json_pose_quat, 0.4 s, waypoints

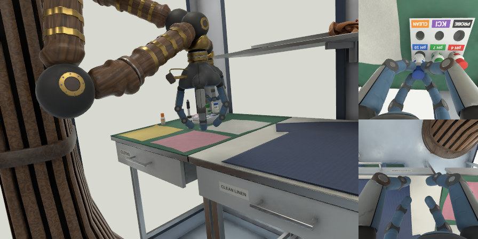R 379 -221 929, 0 0 -100, 41 91 0, 55, tips 0 -37 179, 37 0 179, 0 37 179, -37 0 179. L 707 378 928, 7 -3 -100, -91 41 -7, 23, tips 0 21 177, 21 1 178, 0 -21 177, -21 1 178. Base. Camera 70 -956 1083, 30 94 -17, 94 -32 -11
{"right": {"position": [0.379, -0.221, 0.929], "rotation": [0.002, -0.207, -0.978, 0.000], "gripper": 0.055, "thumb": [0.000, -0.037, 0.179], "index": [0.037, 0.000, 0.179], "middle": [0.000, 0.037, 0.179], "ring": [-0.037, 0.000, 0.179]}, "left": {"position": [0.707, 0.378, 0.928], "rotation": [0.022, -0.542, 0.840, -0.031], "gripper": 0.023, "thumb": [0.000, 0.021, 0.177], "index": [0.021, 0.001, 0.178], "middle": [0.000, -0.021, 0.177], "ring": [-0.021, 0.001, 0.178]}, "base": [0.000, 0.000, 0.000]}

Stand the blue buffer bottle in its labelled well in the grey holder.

{"right": {"position": [0.379, -0.220, 0.929], "rotation": [0.000, -0.203, -0.979, 0.002], "gripper": 0.054, "thumb": [0.000, -0.037, 0.178], "index": [0.038, 0.000, 0.179], "middle": [0.000, 0.038, 0.179], "ring": [-0.038, 0.000, 0.179]}, "left": {"position": [0.706, 0.378, 0.923], "rotation": [0.018, -0.542, 0.840, -0.029], "gripper": 0.008, "thumb": [0.000, 0.014, 0.173], "index": [0.007, 0.000, 0.171], "middle": [0.000, -0.009, 0.171], "ring": [-0.008, 0.000, 0.171]}}
